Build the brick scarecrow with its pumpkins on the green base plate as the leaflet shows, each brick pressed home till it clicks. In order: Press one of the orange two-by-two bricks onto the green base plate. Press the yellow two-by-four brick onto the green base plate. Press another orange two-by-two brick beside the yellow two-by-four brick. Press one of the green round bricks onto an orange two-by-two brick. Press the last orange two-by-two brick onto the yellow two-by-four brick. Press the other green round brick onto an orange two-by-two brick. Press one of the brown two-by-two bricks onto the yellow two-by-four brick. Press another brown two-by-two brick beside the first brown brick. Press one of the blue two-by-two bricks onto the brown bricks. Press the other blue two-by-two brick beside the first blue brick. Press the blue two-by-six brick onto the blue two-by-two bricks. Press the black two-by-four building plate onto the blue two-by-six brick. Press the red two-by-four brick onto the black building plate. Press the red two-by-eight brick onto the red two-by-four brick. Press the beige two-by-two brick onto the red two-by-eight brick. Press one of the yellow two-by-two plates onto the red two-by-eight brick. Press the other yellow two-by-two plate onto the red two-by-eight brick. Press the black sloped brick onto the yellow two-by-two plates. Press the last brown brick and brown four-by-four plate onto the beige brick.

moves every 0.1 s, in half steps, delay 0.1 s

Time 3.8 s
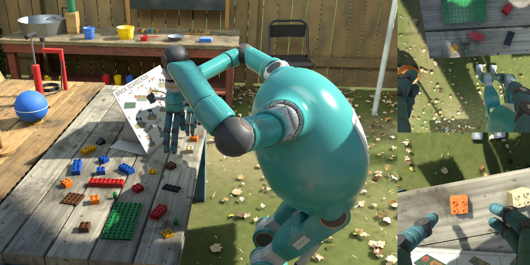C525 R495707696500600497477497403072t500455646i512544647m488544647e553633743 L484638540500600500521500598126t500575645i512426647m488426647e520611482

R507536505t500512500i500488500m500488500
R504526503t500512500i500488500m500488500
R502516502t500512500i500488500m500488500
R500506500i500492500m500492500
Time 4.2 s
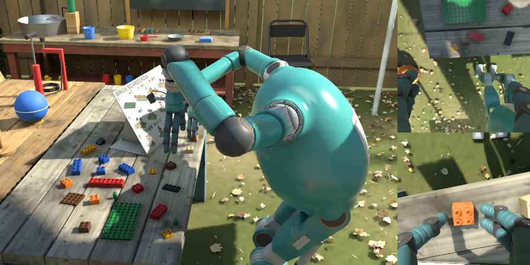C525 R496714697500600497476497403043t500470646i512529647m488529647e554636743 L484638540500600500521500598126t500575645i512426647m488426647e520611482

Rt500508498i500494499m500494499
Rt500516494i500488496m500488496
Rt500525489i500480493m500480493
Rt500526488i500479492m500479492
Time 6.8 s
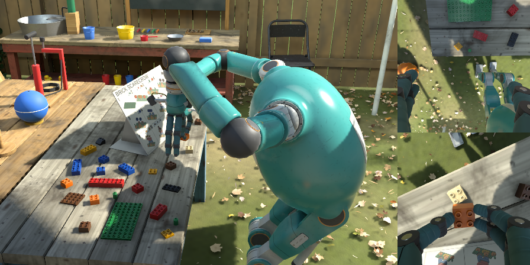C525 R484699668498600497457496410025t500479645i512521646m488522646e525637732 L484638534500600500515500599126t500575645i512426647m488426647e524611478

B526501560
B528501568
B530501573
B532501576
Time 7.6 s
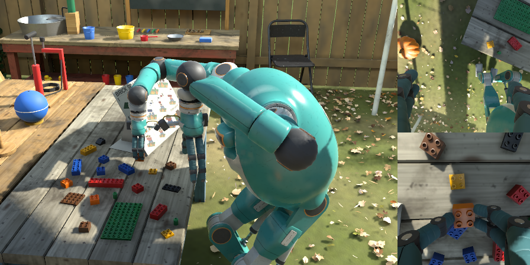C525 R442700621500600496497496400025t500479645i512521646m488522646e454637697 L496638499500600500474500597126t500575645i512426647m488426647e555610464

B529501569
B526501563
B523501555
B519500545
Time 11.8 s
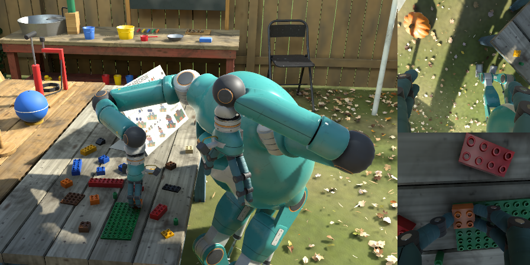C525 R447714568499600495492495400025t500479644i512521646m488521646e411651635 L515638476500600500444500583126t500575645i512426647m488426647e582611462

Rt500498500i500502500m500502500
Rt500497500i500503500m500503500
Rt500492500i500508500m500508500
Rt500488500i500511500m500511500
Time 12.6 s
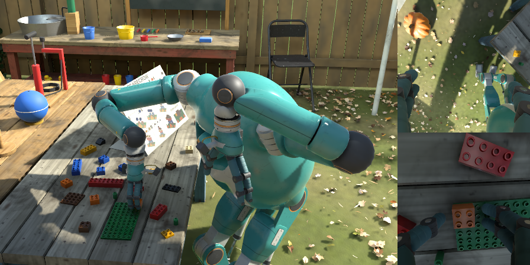C525 R447714568499600495492495400052t500465645i512534646m488534647e411651635 L515638476500600500444500583126t500575645i512426647m488426647e582611462

R497470504500498500500t500489500i500511500m500511500
R480460519500494500500m500509500e495460528
R462458540500488500500
R446462559500482500500
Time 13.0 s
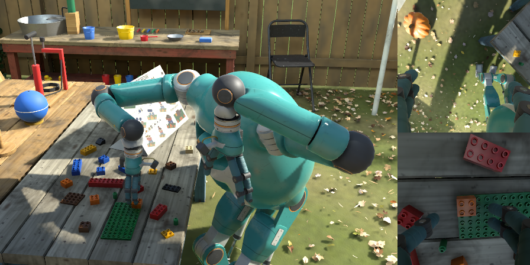C525 R444707571499600495495495400072t500455645i512544646m488544647e411646638 L515638476499600500444500583126t500575645i512426647m488426647e582610462

R433472573502476500500
R426478578502474500500
R426482578502474500500
R426482578500472500500
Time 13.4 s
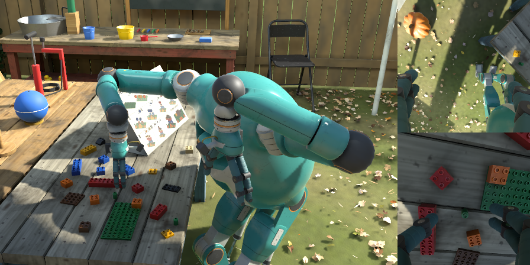C525 R430701586500600495512495401074t500454645i512545646m488545647e413636658 L515638476499600500444500583126t500575645i512426647m488426647e582610462

R426482578500472500500
R426482580502472500500
R426482580502472500500
R426482578502474500500
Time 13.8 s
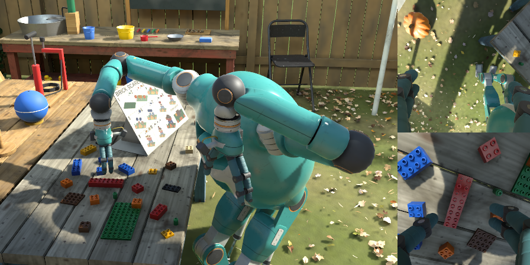C525 R414697603501600496532495405074t500454645i512545646m488545647e422625676 L515638476499600500444500583126t500575645i512426647m488426647e582610462

R428484578500474500500
R430486581500472502500
R433490585502472502500
R440498591502472500500
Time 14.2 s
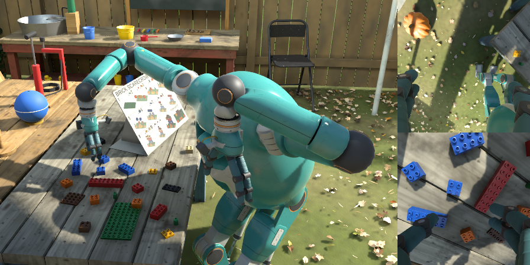C525 R398693621502600496550495414074t500454645i512545646m488545647e431617686 L515638476499600500444500583126t500575645i512426647m488426647e582610462

R448506594502472500500
R457514598502472502500
R467520600502472502500
R475528601500474500500
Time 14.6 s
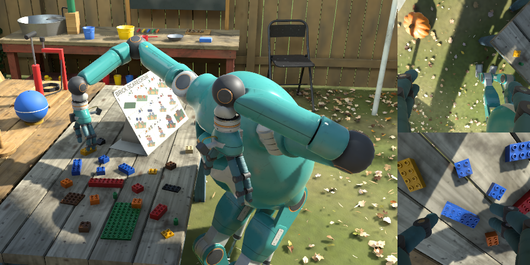C525 R388695641502600497567496425074t500454645i512545646m488545647e437612690 L515638476499600500444500583126t500575645i512426647m488426647e582610462

R479532600500474500500
R483534588502476500500
R488534575502478500500
R493532550502486500500
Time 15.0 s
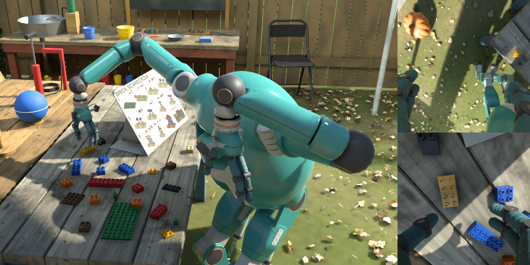C525 R384702662503600498579496439074t500454645i512545646m488545647e441609692 L515638476499600500444500583126t500575645i512426647m488426647e582610462

R495526528500494502500
R498516510
hold
hold
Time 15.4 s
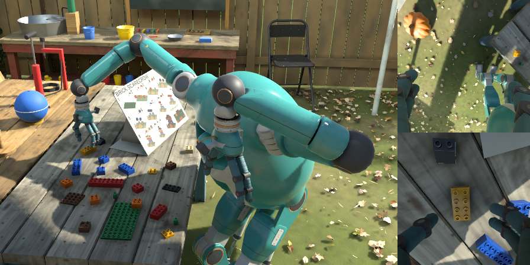C525 R383706667503600497582496442074t500454645i512545646m488545647e441610692 L515638476500600500444500583126t500575645i512426647m488426647e582610462

hold
R499510504t500505500i500495500m500496500
R500522508t500513500i500487500m500488500
R502532509502500498500m500488500
R501534506t500512500i500488500m500488500
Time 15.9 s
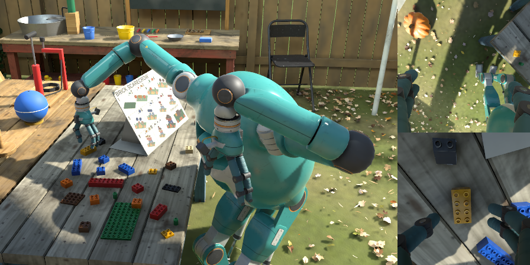C525 R383709668503600498582496443064t500459645i512540646m488541647e440611692 L515638476500600500444500583126t500575645i512426647m488426647e582610462

R501526504t500511500i500488500m500488500
R502516502t500511500i500488500m500488500
Rt500511500i500489500m500489500
R498502500t500506499i500496499m500495499
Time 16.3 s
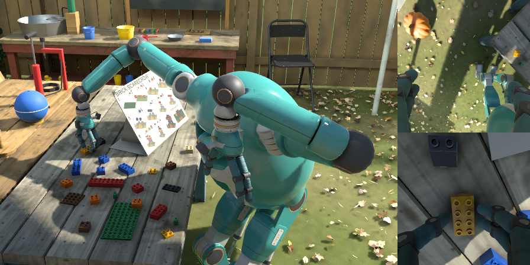C525 R383714669503600499582496443035t500474645i512525646m488526647e438613692 L515638476500600500444500583126t500575645i512426647m488426647e582610462

Rt500514495i500489496m500489496
Rt500524489i500482493m500481492
Rt500525489i500480493m500480493
Rt500525489i500480493m500480493
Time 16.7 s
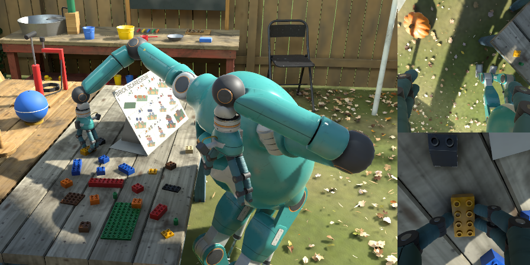C525 R383715669503600499582497442026t500478645i512521646m488521646e438614692 L515638476500600500444500583126t500575645i512426647m488426647e582610462

R500498500
R500486500
R501470496
R505450485
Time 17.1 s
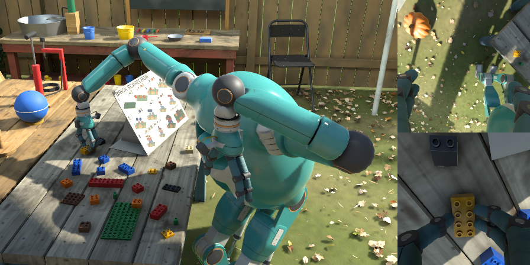C525 R383712669503600499582497443025t500479644i512521646m488521646e438613692 L515638476500600500444500583126t500575645i512426647m488426647e582610462

R510440469500498500500
R517442442500494500500e513488506
R522454417500490500500
R524468403500488500500
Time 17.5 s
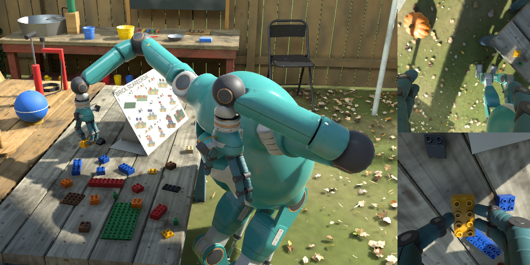C525 R386701659503600498583497445025t500479644i512521646m488521646e442609693 L515638476500600500444500583126t500575645i512426647m488426647e582610462

R527480401500488498500
R527482397500488500500
R527484397500488500500
R527484399498488500500
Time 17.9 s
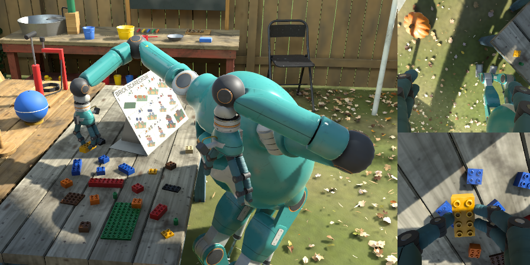C525 R391696638503600499588497453025t500479644i512521646m488521646e438612690 L515638476500600500444500583126t500575645i512426647m488426647e582610462

R527484399498488498500
R529486398500488498500
R531490398500488500500
R537494401500488500500
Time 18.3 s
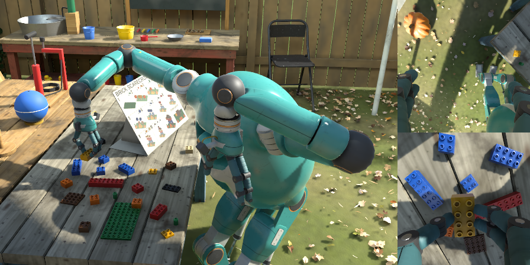C525 R398693615503600499592497461025t500479644i512521646m488521646e428619683 L515638476500600500444500583126t500575645i512426647m488426647e582610462

R545500403498488500500
R550506406498488500500
R555510411500488500500e462532432
R559516415500488500500e465530424
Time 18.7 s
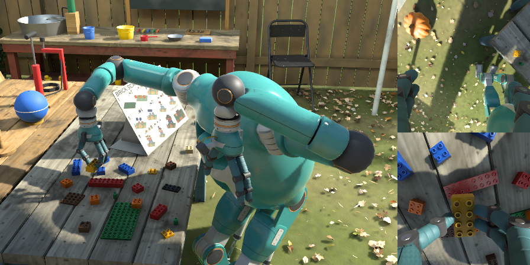C525 R409693592503600500596497471025t500479644i512521646m488521646e417629666 L515638476500600500444500583126t500575645i512426647m488426647e582610462

R562520416500488500500e470532423
R566520419500488500500
R568522419500488498500
R568524421500488498500
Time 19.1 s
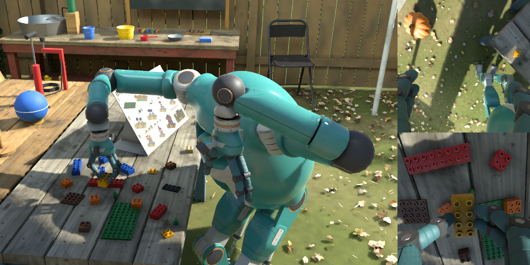C525 R421697577503600500598497479025t500479644i512521646m488521646e412634653 L515638476500600500444500583126t500575645i512426647m488426647e582610462

R566522421498488500500
R566522419498490500500
R564522420500490500500
R558524429500490500500e509520410
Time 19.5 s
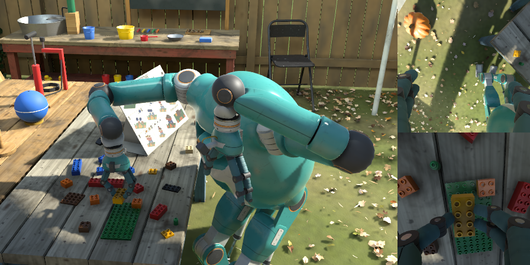C525 R436702559504600500599496487025t500479644i512521646m488521646e410642632 L515638476500600500444500583126t500575645i512426647m488426647e582610462

R549526442500490500500
R532526461
R516522479498498500500
R505514493
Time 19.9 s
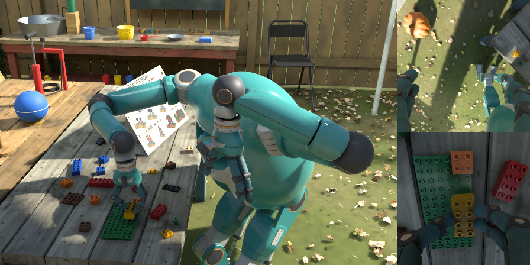C525 R445708548504600501600496493025t500479644i512521646m488521646e412647616 L515638476500600500444500583126t500575645i512426647m488426647e582611462

R502506498
hold
hold
R500504502
R498508502
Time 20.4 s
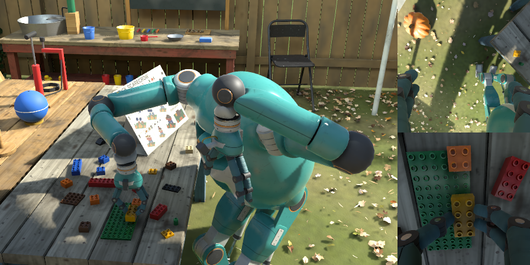C525 R445709548504600500600496493025t500479644i512521646m488521646e413648615 L515638476500600500444500583126t500575645i512426647m488426647e582611462

R498514502
R500516500
R500514500
R498510500
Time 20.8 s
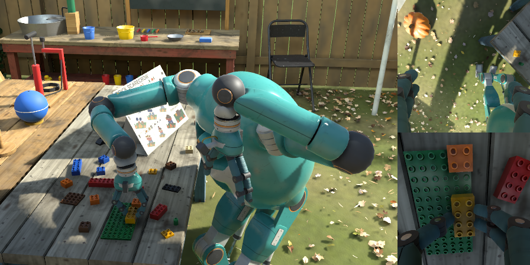C525 R445712548504600500600496493025t500479644i512521646m488521646e413650616 L515638476500600500444500583126t500575645i512426647m488426647e582611462

R498514500
R500520500
R500526500502500500500
R500534500
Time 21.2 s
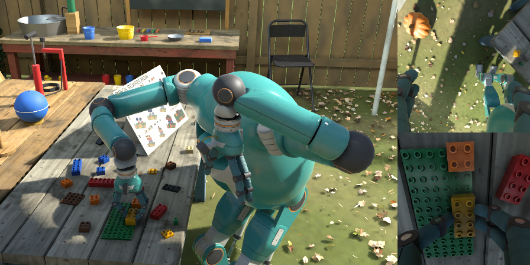C525 R445713548504600500600496493025t500479644i512521646m488521646e413651616 L515638477499600500444500583126t500575645i512426647m488426647e582611462

hold
R500528502
hold
hold
R500514500t500513495i500490497m500489497
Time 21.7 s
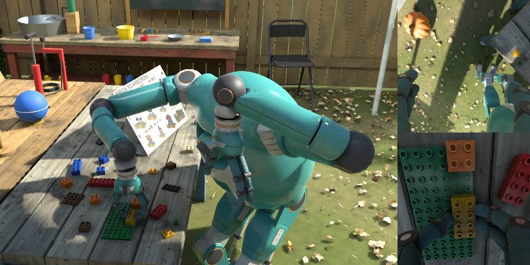C525 R445714548503600500600497493025t500479644i512521645m488521646e413651615 L515638477500600500444500583126t500575645i512426647m488426647e582611462

R500502500t500499500i500499500m500499500
R500500500t500499500i500501500m500501500
Rt500498500i500502500m500502500
Rt500497500i500503500m500503500
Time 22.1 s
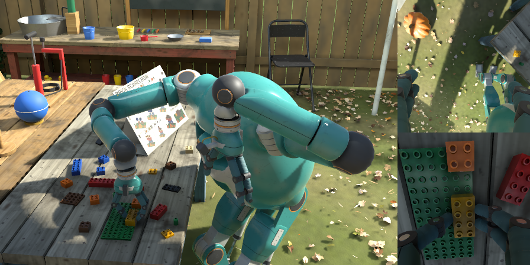C525 R445714548504600501600496493029t500477644i512523646m488523646e413651615 L515638476500600500444500583126t500575645i512426647m488426647e582611462

Rt500492500i500508500m500509500
Rt500489501i500510501m500511501
hold
Rt500497501i500503500m500502500
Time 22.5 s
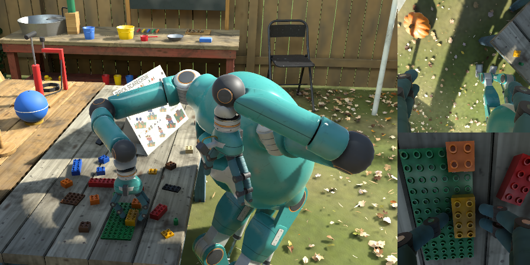C525 R445714548504600501600496493047t500468645i512531646m488532647e413651615 L515638476499600500444500583126t500575645i512426647m488426647e582611462

R500492500t500492501i500508500m500508500
R500480500t500488500i500512500m500511500
R493470507500504500500
R483466513500510500500t500494500
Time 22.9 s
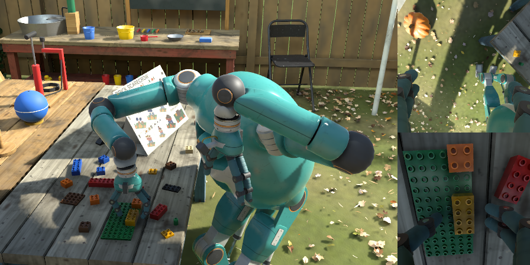C525 R445711548504600501600496492066t500458645i512541647m488541647e413650615 L515638476500600500444500583126t500575645i512426647m488426647e582611462

R474472520500520500500
R469482523500530500500
R467490526500536500500m500501500
R465492526500536500500
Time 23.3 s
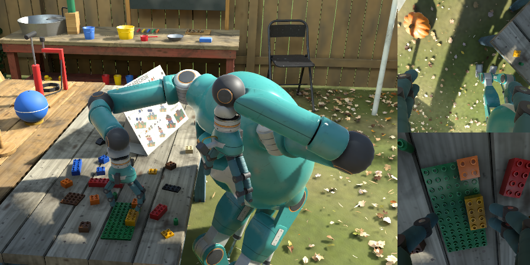C525 R439706552503600500597497475073t500454645i512545646m488544647e411647621 L515638476500600500444500583126t500575645i512426647m488426647e582611462

R465494526500536500500
R467496526500536500500
R467496526500536500500
R465496524500536500500e498486534
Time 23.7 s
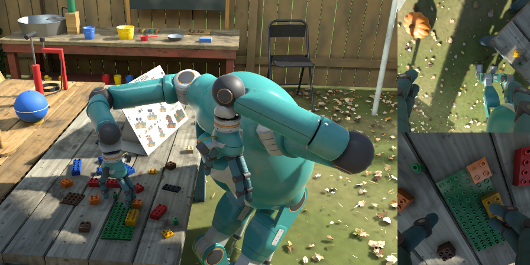C525 R432705558503600499586497450074t500454646i512545646m488545647e410645629 L515638476500600500444500583126t500575645i512426647m488426647e582611462

R465498524500536500500
R465498526500536500500
R464498528500536500500
R465498526500536500500
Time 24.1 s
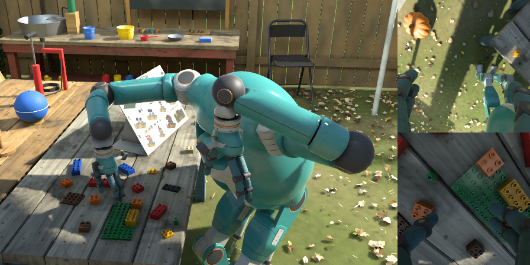C525 R424704563503600498569497428074t500454646i512545646m488545647e410643637 L515638476499600500444500583126t500575645i512426647m488426647e582611462

R467498524500536500500
R467500526500536500500
R465500526500536500500
R465500526500534500500
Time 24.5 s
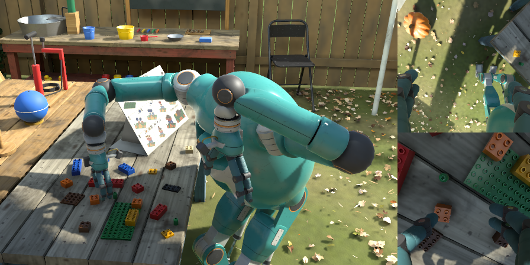C525 R416704569502600497547497412074t500454646i512545646m488545647e410642644 L515638476500600500444500583126t500575645i512426647m488426647e582611462

R469502523500532500500
R474506520500528500500
R479510514500518500500
R486516510500508500500
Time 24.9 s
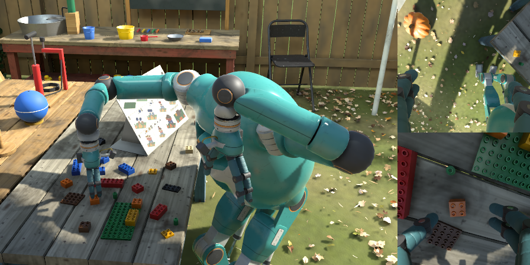C525 R410704574501600497526497404074t500454646i512545646m488545647e411641649 L515638476500600500444500583126t500575645i512426647m488426647e582611462

R493514505500504500500
hold
hold
R500512502500496502500t500502500i500498500m500499500
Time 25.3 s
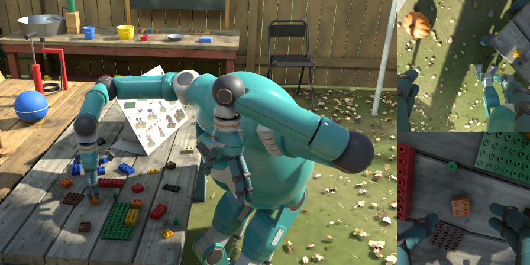C525 R409706575501600497524497403074t500454646i512545646m488545647e412642650 L515638476500600500444500583126t500575645i512426647m488426647e582611462

R501524504500494502500t500510500i500490500m500490500
R501534504500494500500t500512500i500488500m500488500
R499536504t500512500i500488500m500488500
R500528502500498500500t500512500i500488500m500488500
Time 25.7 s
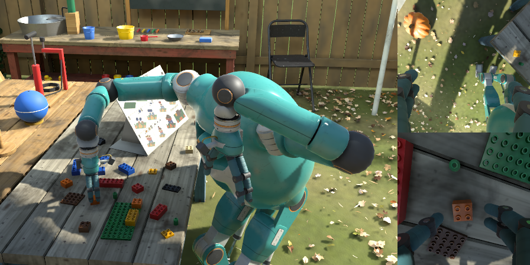C525 R409712575501600497527497404055t500463646i512536646m488536647e412644651 L515638476500600500444500583126t500575645i512426647m488426647e582611462

R500516500t500512500i500488500m500488500
Rt500512500i500488500m500487500
Rt500504499i500497499m500497499
Rt500512496i500491497m500490497
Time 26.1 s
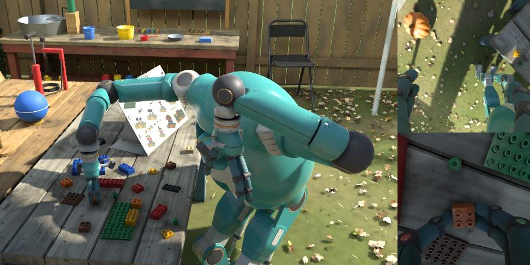C525 R409715576501600497528497404029t500477646i512523647m488523647e412646651 L515638476500600500444500583126t500575645i512426647m488426647e582611462

Rt500522491i500484495m500484494
Rt500527488i500479493m500479492
hold
R500498500m500479492
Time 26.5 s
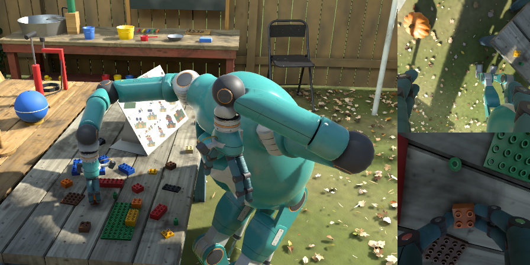C525 R409715576501600497528497404025t500479645i512522646m488522646e412646651 L515638476500600500444500583126t500575645i512426647m488426647e582611462

R502488498e498488498
R505476493
R519470475500504500500
R533468453500510500500
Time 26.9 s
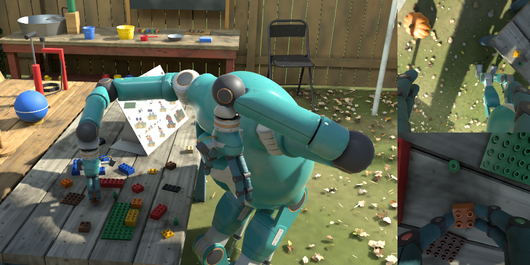C525 R410712575501600497527497404025t500479645i512522646m488522646e412644650 L515638476500600500444500583126t500575645i512426647m488426647e582610462

R547470435500514500500
R557474423500516500500
R562480418500518500500
R562482416500520500500
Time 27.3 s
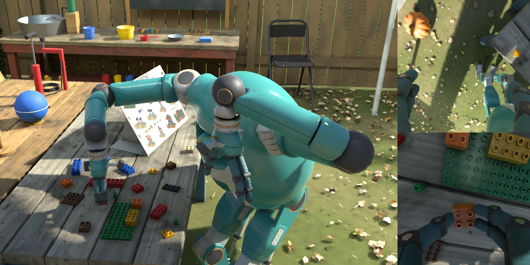C525 R420706560500600496517496402025t500479645i512522646m488522646e410645638 L515638476500600500444500583126t500575645i512426647m488426647e582610462

R562484416500520498500e508502404
R562486418500518498500
R562488418500518500500
R560498420500518500500
